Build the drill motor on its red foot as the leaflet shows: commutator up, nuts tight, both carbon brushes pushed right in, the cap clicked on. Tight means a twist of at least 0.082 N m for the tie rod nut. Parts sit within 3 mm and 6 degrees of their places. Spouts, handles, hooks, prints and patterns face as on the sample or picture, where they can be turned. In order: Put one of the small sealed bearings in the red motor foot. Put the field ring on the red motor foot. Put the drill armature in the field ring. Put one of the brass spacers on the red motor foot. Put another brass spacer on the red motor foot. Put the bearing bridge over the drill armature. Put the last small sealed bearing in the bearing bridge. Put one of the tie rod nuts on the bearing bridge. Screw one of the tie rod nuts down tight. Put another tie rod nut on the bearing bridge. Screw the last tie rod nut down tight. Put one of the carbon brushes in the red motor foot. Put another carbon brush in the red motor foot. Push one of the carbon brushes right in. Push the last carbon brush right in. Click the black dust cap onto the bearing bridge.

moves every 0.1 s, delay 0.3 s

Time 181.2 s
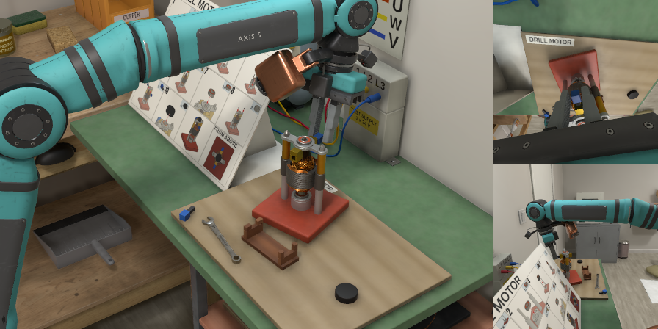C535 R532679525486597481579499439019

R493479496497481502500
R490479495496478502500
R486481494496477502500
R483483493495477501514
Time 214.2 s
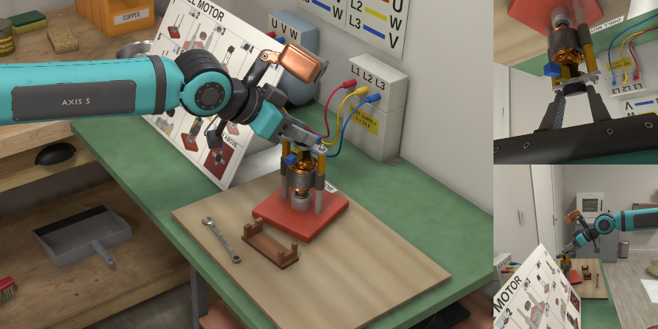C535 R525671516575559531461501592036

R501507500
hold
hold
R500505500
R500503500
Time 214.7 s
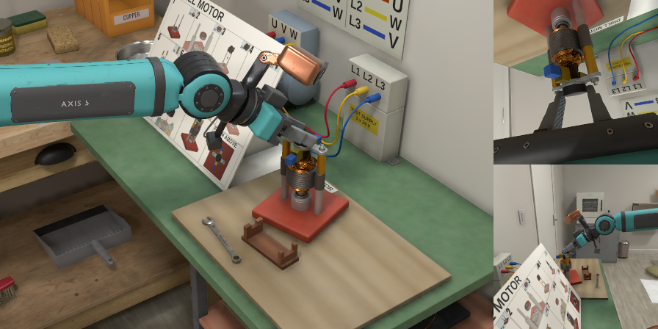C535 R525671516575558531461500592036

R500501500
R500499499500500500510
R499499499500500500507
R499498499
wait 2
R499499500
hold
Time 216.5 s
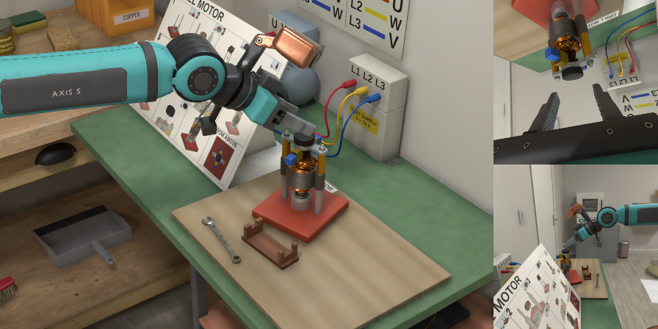C535 R522662514575559531461500592066

R463490486
R472492489
R479494492
R487497495
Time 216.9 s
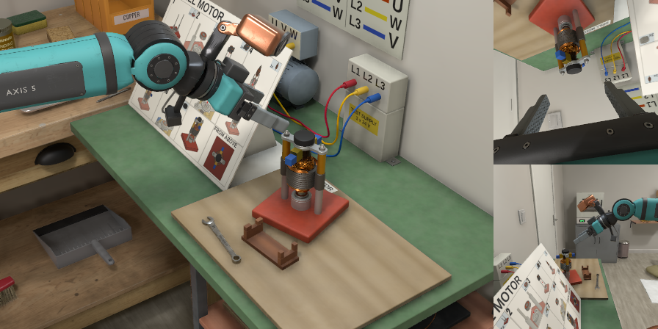C535 R508655508575559531461500592090

hold
R498499499
hold
hold
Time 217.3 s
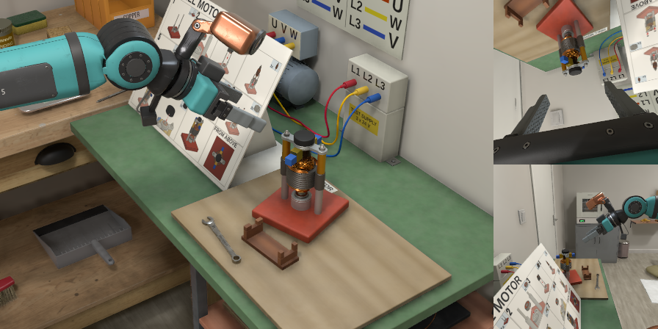C535 R500653505575559531461500592090

hold
hold
hold
hold
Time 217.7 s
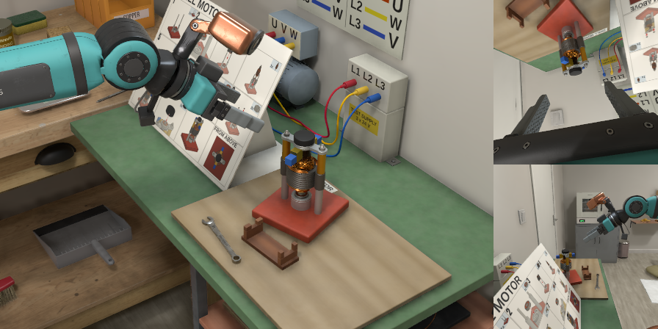C535 R500653505575559531461500592090

hold
hold
hold
hold
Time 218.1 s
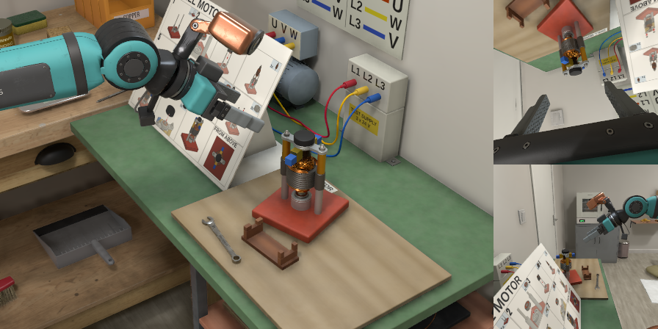C535 R500653505575559531461500592090

done
